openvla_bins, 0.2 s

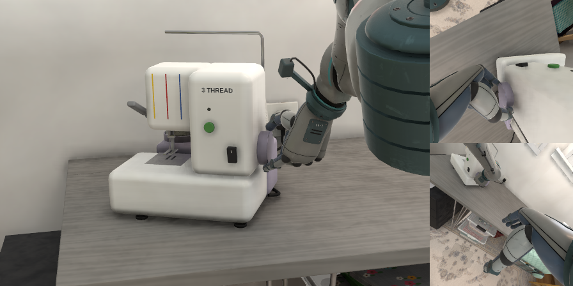R 408 -67 748, 3 97 26, -15 -25 96, 93, tips 15 -10 122, 21 103 119, 4 105 123, -13 105 119, -28 101 98. L 95 4 1173, -44 9 89, 10 -98 14, 30, tips 15 -15 122, 14 -86 122, 7 -33 70, -8 -28 65, -17 -31 57. Camera 435, -3 -97 -26

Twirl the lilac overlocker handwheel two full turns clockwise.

128 128 128 128 128 128 255 128 128 128 128 128 128 128 128 128 128 128 128 128 128 128 128 128 128 128 128 128 106 128 134 128 128 122 127 128 127 130 128 127 130 128 128 128
